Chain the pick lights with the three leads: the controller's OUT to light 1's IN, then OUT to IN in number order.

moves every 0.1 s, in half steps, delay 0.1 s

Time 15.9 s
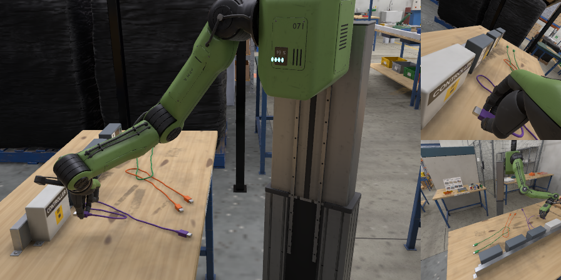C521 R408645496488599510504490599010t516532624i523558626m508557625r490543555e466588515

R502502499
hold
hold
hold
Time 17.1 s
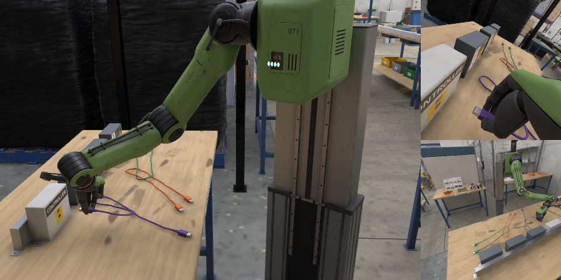C521 R408647507489599511510490599010t516532624i523558626m508557625r490543555e467588521

hold
hold
hold
hold
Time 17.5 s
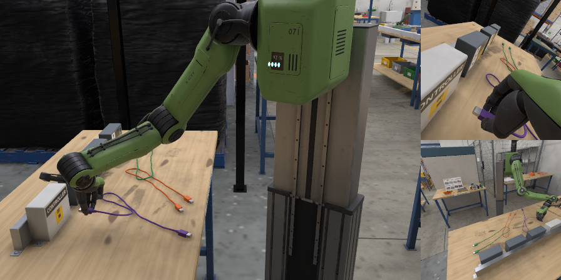C521 R408646506489599511510490599010t516532624i523558626m508557625r490543555e467588521

hold
R478512495496494498500
R456522494493490495500
R452518495493490495500
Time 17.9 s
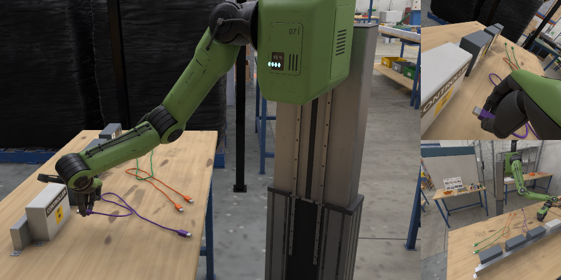C521 R404649505490599508506493600010t516532624i523558626m508557625r490543555e465587518

R458510496495492497500
R476502499
hold
hold
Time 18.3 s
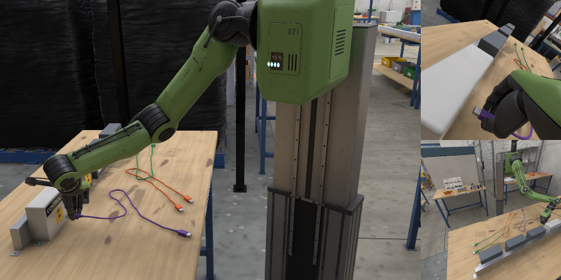C521 R398650505492600505503495600010t516532624i523558626m508557625r490543555e462585515

hold
hold
hold
R499500498
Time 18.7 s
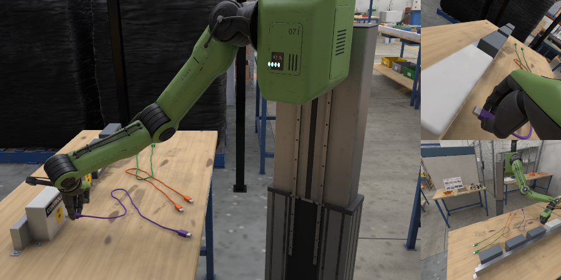C521 R398650505491600505503495600010t516532624i523558626m508557625r490543555e462585516

R500502497
hold
R502500499500500500500
hold
hold
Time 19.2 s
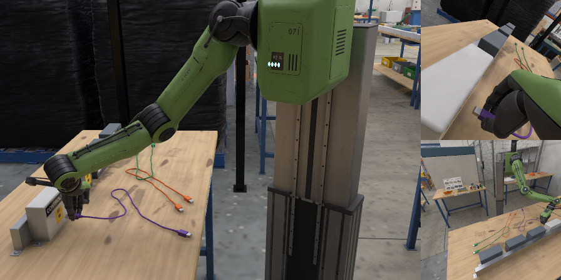C521 R398650505491600505503496600010t516532624i523558626m508557625r490543555e462585515

R490498503
R481498505500502500500
R480498504499502498500
R483500501
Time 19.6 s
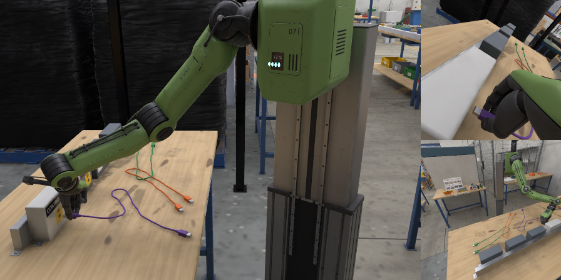C521 R395650505492600504504496600010t516532624i523558626m508557625r490543555e460583513

R487500500498500501500
R490498500498500501500
R493498501
R493498501
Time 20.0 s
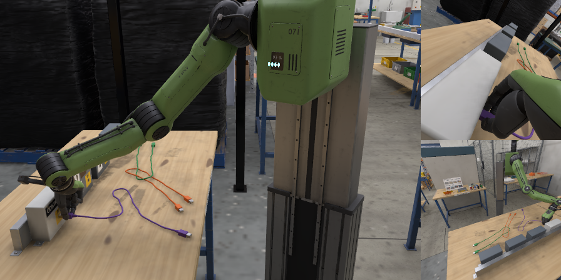C521 R393650506492600503504497600010t516532624i523557626m508557625r490543555e458582512

R493500501t503526490i499488495
R496500501500500500500
hold
Ri498490496
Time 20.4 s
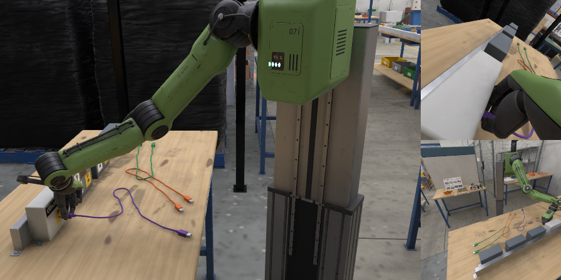C521 R392650506492600503504497600010t515532624i525557625m508557625r490543555e458582512

hold
hold
R492498499
R487498497498500501500
R486496496
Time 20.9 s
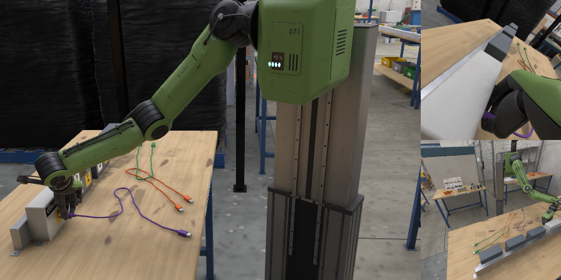C521 R392650506493600503504497600010t515532624i525557625m508557625r490543555e457582511

R487496497498500501500
R487498497
hold
hold
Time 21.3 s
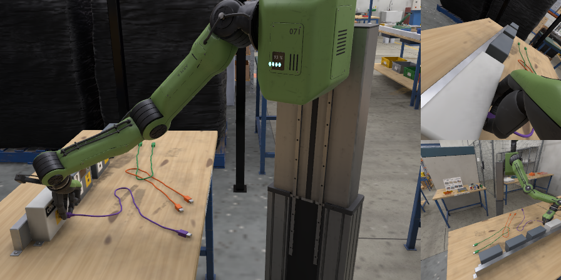C521 R391650506493600502504498600010t515532624i525557625m508557625r490543555e457581511

R486496496498498501500
R481496495t505526489
R481496495497500503500
hold
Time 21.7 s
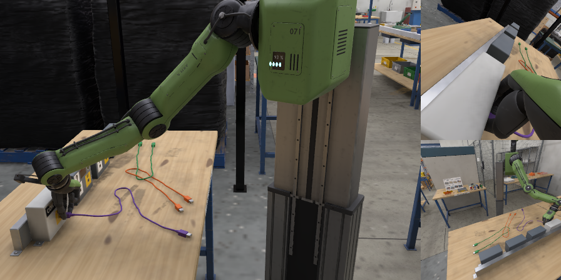C521 R391650506493600502504498600010t514532624i525557625m507557625r490543555e456581510

hold
R489498496t503514496i499495498m498492496
R492498496500498503500t500499500i500499500m500499500
R499500498t500498500i500501500m500501500
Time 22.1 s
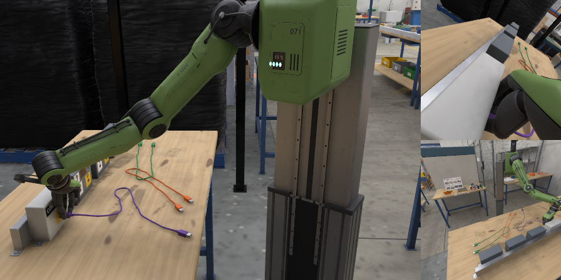C521 R391650506493600502504498600011t514532624i525558625m507558625r490543555e457581510

R503502500501500502500t500497500i500503500m501502500
R504502499501502502500t500497500i500504500m501504500
R504500499501504502500t501495500i500508500m500509500r500499503
R509500498499512506500t501496500i499507500m499507500r500499505
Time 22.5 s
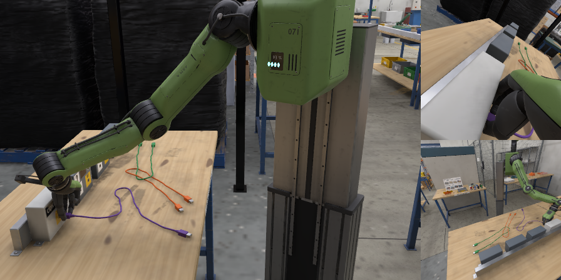C521 R391650505491600503505498600020t514527624i525562626m508562626r490543556e457582511

R513502497500522510500t501505501i499494500m498494500r500497510
R515502496502528512500t500506501i499494500m499494500
R515502496502526512500t500506500m500494499
R510502497502516509500t500506499i499493499m500494499r500500502
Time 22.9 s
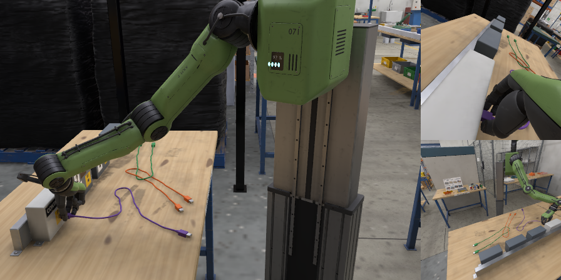C521 R393650505484599506523498597014t515531625i524559626m506560626r490540565e458582510

Rt500506500i500494500
Rt500501500i500499500
Rt501507498i499497499m500499499
R502500499500500500500t502518493i498492496m499494496r500500497
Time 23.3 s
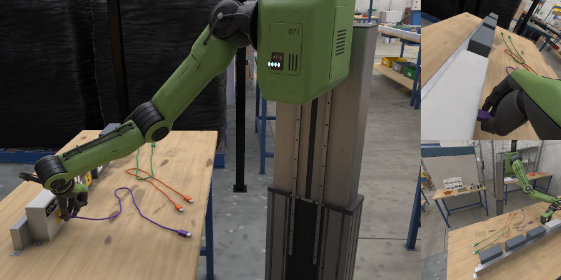C521 R394650505483598506525498597011t515531625i524558626m506557626r490540566e458583510

R499500498t503528488i497487494m499490494
R494498499499500498500t503528488i497486494m499488494r500500497
R490496498t503529488i497485494m499487494r500500497
R485494497497500497500
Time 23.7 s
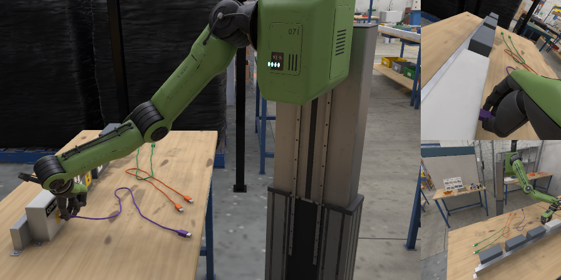C521 R394650505484598506525498597008t514534624i523557625m506557625r490540563e458582509

R479494497496500498500r500500497
R475496495r500501497
R472496494496500501500
R469496494496498501500i497484494m501486493r500501497
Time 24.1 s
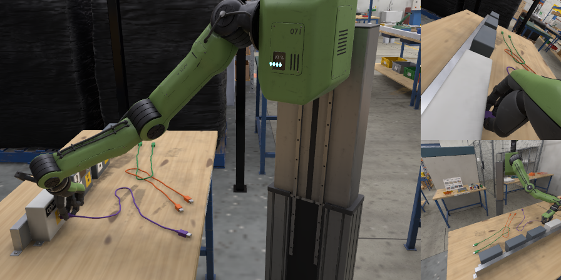C521 R392650504486599505526499597008t512535624i524558626m504557625r490541559e455580506

R466494494494498502500
R465494492
R461492491494498505500r500501499
R460492492
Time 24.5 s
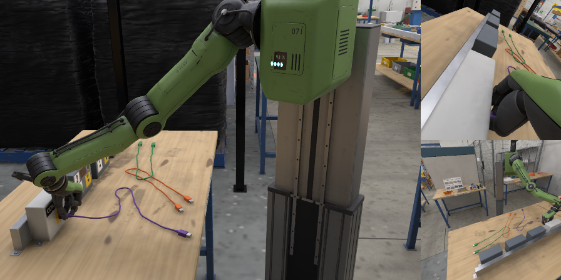C521 R391650504488599503526500596008t512536623i524559626m505559626r490542557e453577503

hold
hold
R474494493499496508500
R486496496502496509500
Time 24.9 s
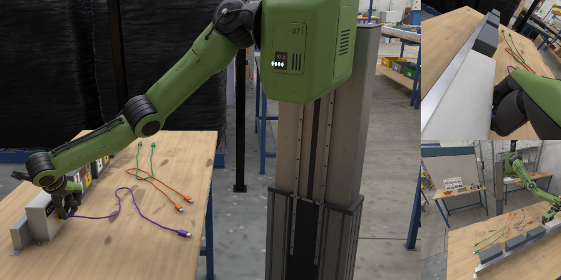C521 R391650504489599503527500596008t511537623i524559626m505559626r490542556e453577503

R497500500504498507500
R507502502504498507500
R510502502502498506500
R510502502t503520492i497487495m499489495
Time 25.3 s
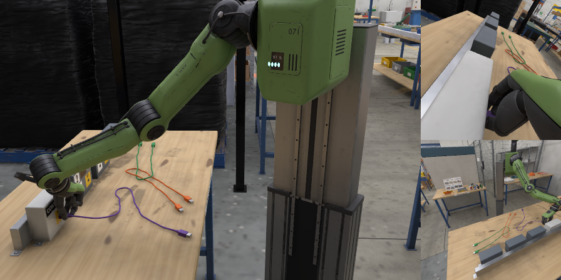C521 R392650505484599506526498597008t514535624i525558626m507558625r490542556e456581507

Rt500508498i499496499m499497499
R506502501500500500500t499500500i500501500m500502500
R504500499t499499499i500503500m500503500
R504496499t499499499i500504500m500504500
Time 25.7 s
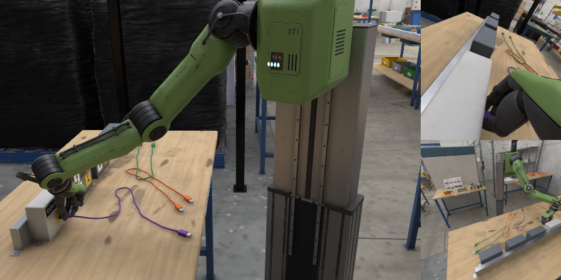C521 R392650505483598506525499597011t514533624i525559626m506559625r490542556e457582509

R507480499503500500500t499498499i500505500m500505500
R513464500507498502500t501490500i499511499m500510500r500499504
R529460497507494505500i499509499r500498506
R544466497505490509500t502493501r500498507
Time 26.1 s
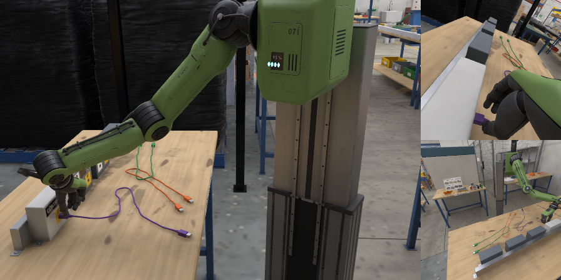C521 R396644505481598509523496597028t514525624i524569625m507568625r490541560e460584514

R550474498502480509500i500502500r500499505
R550478498499468506500t501500500r500500504
R546476493499456498500t500501500i500499500
R541472487501446492500
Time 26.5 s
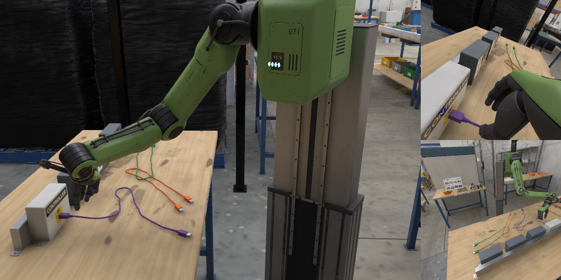C521 R406638504476597505501495600032t515523624i524571625m506570625r490540565e469587528

R543466483503440487500
R543464483505444488500
R528478490504464492500
R509494495
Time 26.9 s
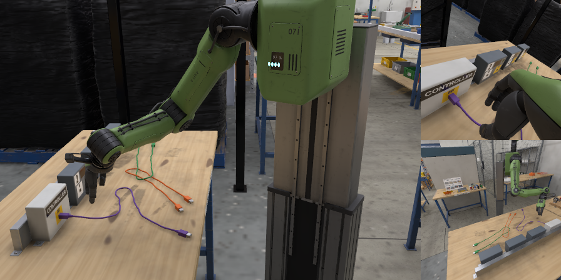C521 R414632501482598500465494594032t515523624i524570625m506570625r490540566e472586538

R500500497
hold
R499502498
R500510500e499510498
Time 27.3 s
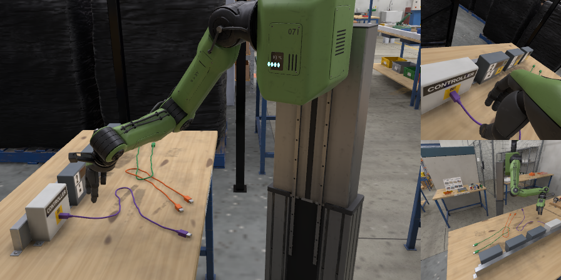C521 R415632500483599499463494593031t515523624i524570625m507570625r490540566e473586539

R500526500e500526500
R500542500e500540500
R500550500e502546499
R502548499e502546499
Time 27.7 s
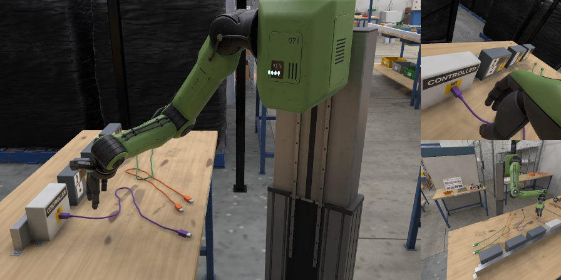C521 R414639501483599499463494593031t515523624i524570625m506570625r490540566e473590539

R502540499e500544500
R502526499e497534500
hold
hold
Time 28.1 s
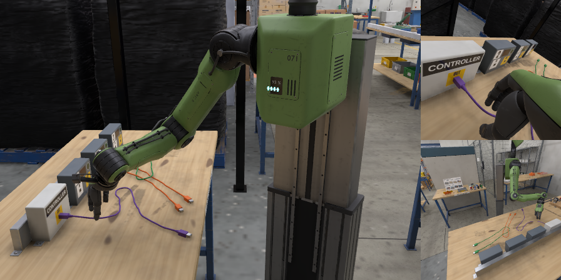C521 R415646500483599499463494593031t515523624i524570625m506570625r490540566e473600539

hold
hold
R519502498502476496500
R536502494504450489500
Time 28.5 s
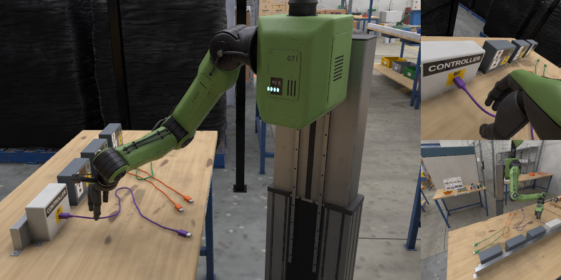C521 R415646500483599499462494592031t515523624i524570625m507570625r490540566e473600539

R545502492504440489500
R546502490504442489500
R548502489505442491500
R547502487505440491500
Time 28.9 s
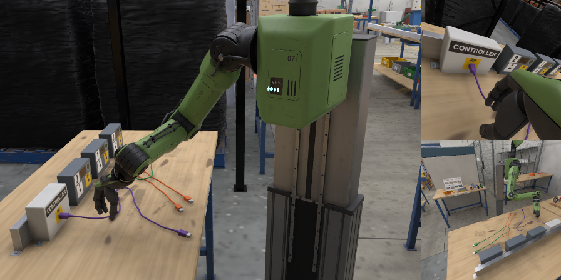C521 R425647499492600497426496567031t515523624i524570625m507570625r490540566e477597549

R549502488505442491500
R552502488505442491500
R552500488506440492500
R555500488505442493500
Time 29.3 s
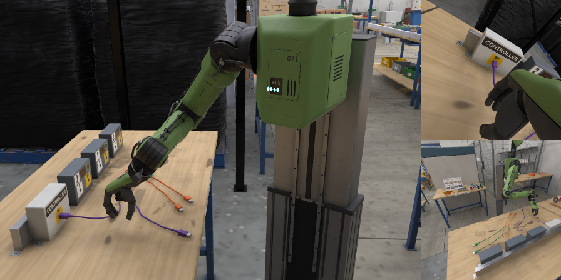C521 R437647496501600501403500523031t515523624i524570625m506570625r490540566e482589562

R556500490505442493500
R556500490505442493500
R559500490505440493500
R562500490503440495500
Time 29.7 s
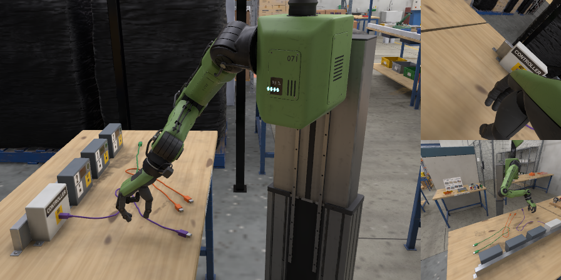C521 R449646494504600506402505479031t515523624i524570625m506570625r490540566e483582569

R562500493502442496500
R563498495502442496500
R564498496500440497500
R564496496499440498500
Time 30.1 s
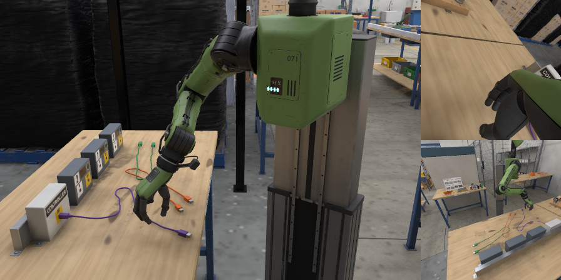C521 R462646493503600509421508439031t515523624i524570625m506570625r490540566e484574575

R566494498499440498500
R560494500497446500500
R537494501497466500500
R513498500
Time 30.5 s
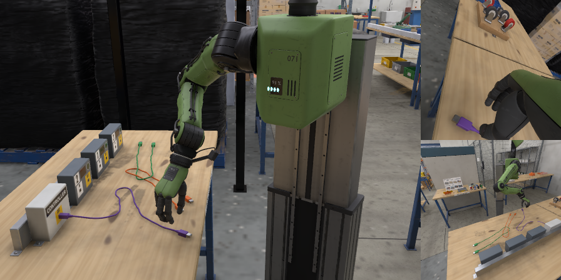C521 R474644493499600508449506414031t515523624i524570625m506570625r490540566e484567579

hold
hold
hold
R501500502
R501500502
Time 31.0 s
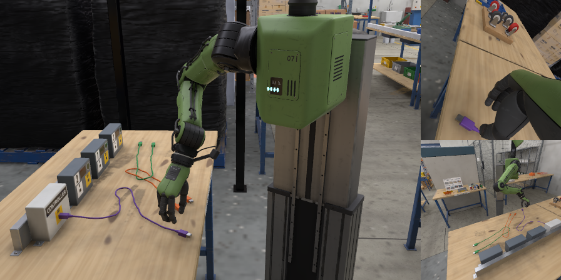C521 R474645492500600508449506414031t515523624i524570625m506570625r490540566e484567579

R501500502
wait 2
R508526501491504495500
R518550503481508490500
R518554506480508491500
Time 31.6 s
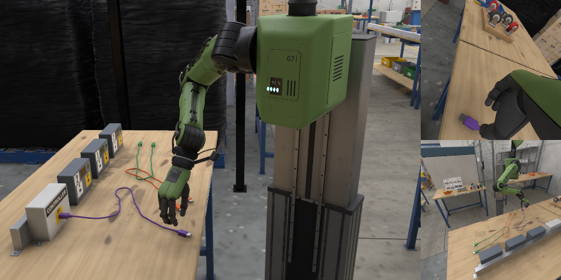C521 R475648493503600503448504415031t515523624i524570625m506570625r490540566e487568579

R511544504483506496500t500504500i500496500m500496500
R503534500490504500500t500505500i500495500m500495500
R500526497494502502500m500495500
R502514499t500504500i500495500m500495500
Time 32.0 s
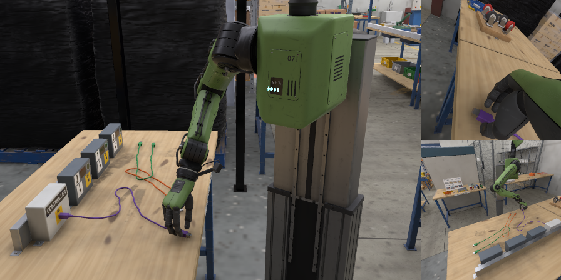C521 R477658493504600492444496417023t515528624i524566625m506566625r490540566e502575580

Rt500504500i500495500m500495500
R500500500t500504500i500495500m500495500
Rt500504500i500495500m500495500
Rt500504500i500495500m500495500
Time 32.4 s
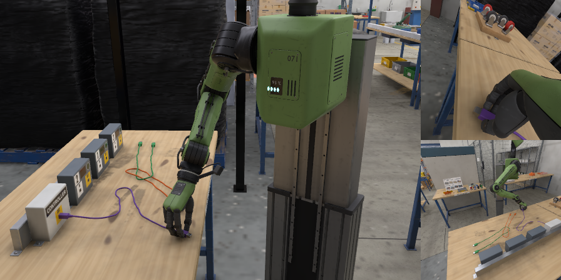C521 R477658493504600492444496417015t515531624i524561625m506561626r490540566e503575580

Rt500499500i500495500m500499500
Rt501510497i499496498m499495497r500500499
Rt502521492i498492496m499491495r500500497
Rt503530487i497489494m499487493
Rt503528488i497488495r500500497
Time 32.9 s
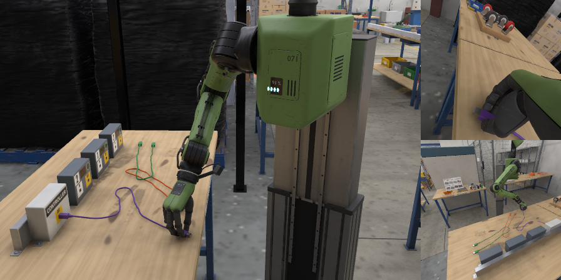C521 R477658493504600492444496417011t515532624i524558625m506559625r490541565e502575580

Rt503527489i498487495r500500497
hold
Ri498486495r500500497
hold
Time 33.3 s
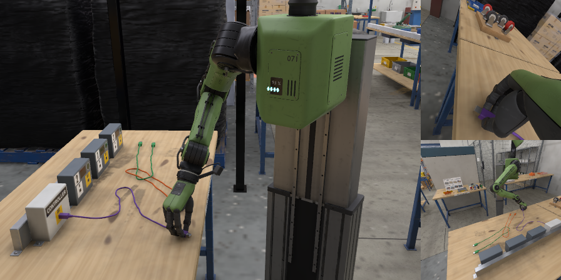C521 R477658493504600492444496417010t516534624i524559625m506559625r490541561e502575580

Rt502526489i497487495r500501497
R499498498
hold
Rr500501498
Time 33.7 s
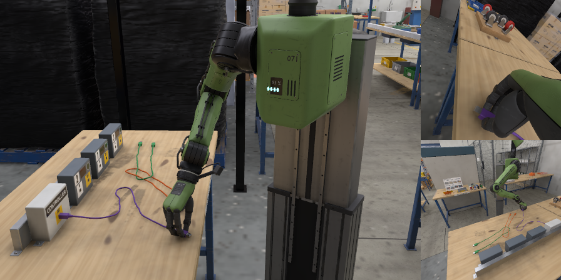C521 R477658493504600492444496417010t515534624i523559625m506559625r490541558e502575580

hold
hold
R499480498504498499500
R492458496510500497500
R474448493516512497500
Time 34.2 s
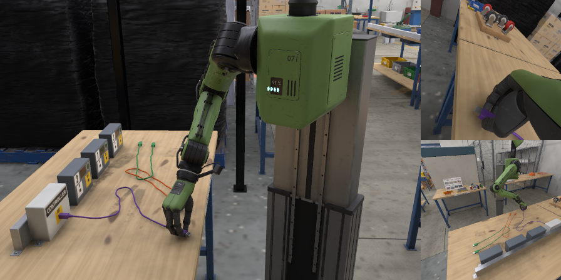C521 R477657493504600493445497417010t515534624i523559625m506559625r490542556e500574580

R460448492518522500500
R469466494511516501500
hold
R501498502501502502500
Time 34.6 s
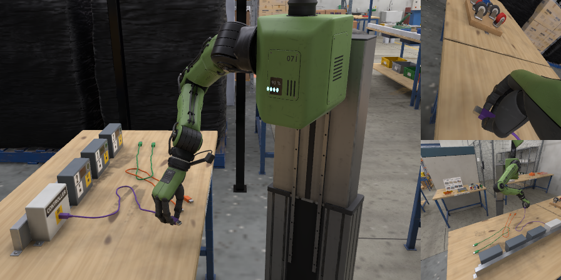C521 R471647492506600503436506423010t515534624i523559625m506559625r490542556e485569578

hold
R502500499500500500500
hold
hold
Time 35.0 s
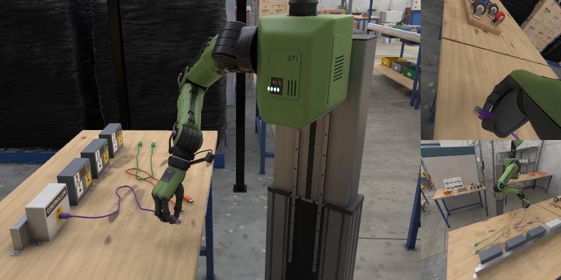C521 R471647492505600504436506424010t515534624i523559625m506559625r490542556e485569578

R500500500 B500500496
B500500485
B500500469
B500500454
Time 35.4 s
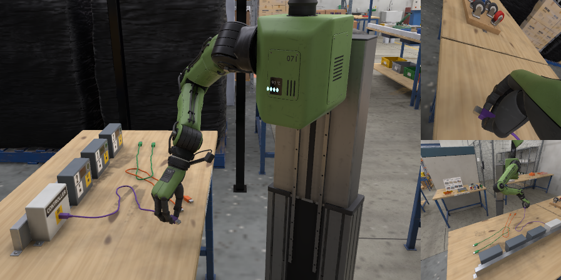C521 R471647494505600504434506425010t515534624i523559625m506559625r490542556e489569581

Rt501526489r500501500 B500500443
B500500435
R500500500 B500500429
B500500427
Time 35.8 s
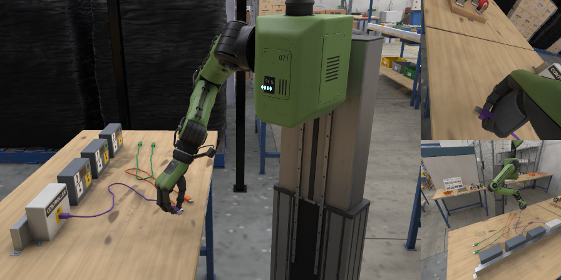C521 R471647508506600503423506436010t515534624i523559625m506559625r490543556e501569590

B500500429
B500500434
B500500442
B500500453
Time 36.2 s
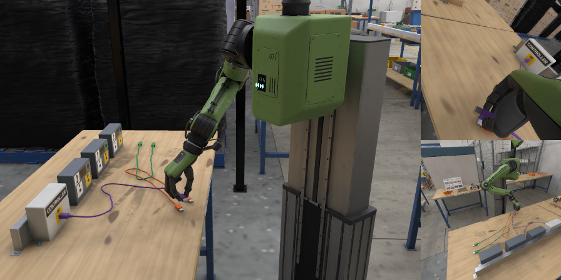C521 R477647528506600501411506456010t515534624i523559625m506559625r490543556e526569602

B500500466
B500500481
hold
hold
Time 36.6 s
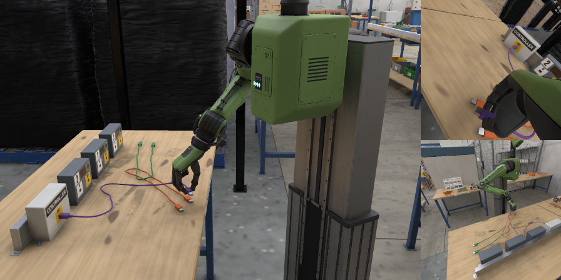C521 R480647535506600501407506464010t515534624i523559625m506559625r490543556e533569604

hold
hold
hold
R470498520506520500500
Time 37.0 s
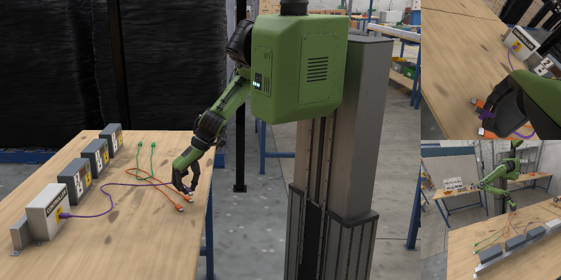C521 R479647535507600501407506464010t515534624i523559625m506559625r490543556e533569604

R440496541513540501500
R428496551514550503500
R426498556513554505500
R429498558511556509500
